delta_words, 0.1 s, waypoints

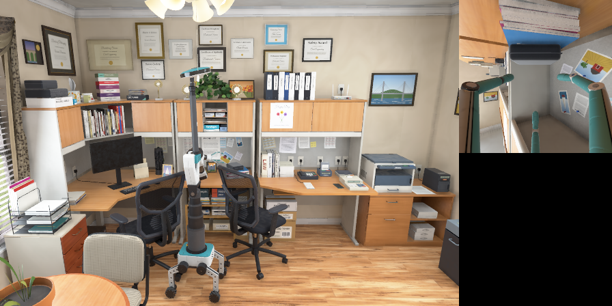R -97 908 3443, 87 21 45, -31 -49 82, 110, tips 0 -61 199, 53 31 200, -54 31 199. Base. Camera 1145, 0 24 97, 100 0 0

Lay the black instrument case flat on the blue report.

done
